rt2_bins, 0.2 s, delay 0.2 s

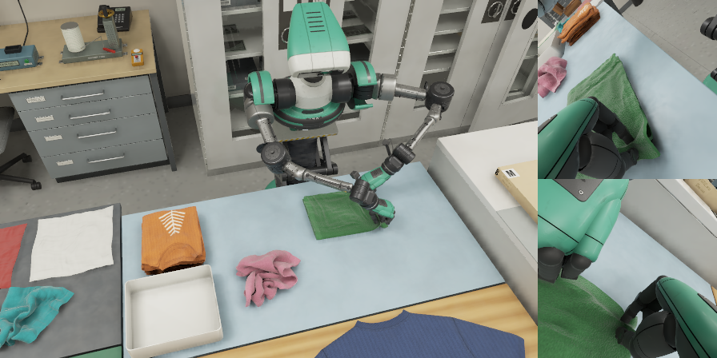R 574 148 822, -1 1 -100, 1 100 1, 0, tips 16 38 123, 16 57 124, 6 45 63, -10 43 56, -22 42 51. L 433 150 821, 0 0 -100, -7 100 0, 0, tips 15 -38 123, 16 -57 124, 7 -45 63, -10 -43 56, -22 -42 51. Base. Camera 1510 -416 2077, -69 12 -71, 17 98 -1

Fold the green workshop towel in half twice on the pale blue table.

0 129 126 135 128 128 128 255 128 128 128 128 128 128 128 128 128 128 128 128 128 128 128 128 125 135 128 128 128 255 128 128 128 128 128 128 128 128 128 128 128 128 128 128 128 128 128 128
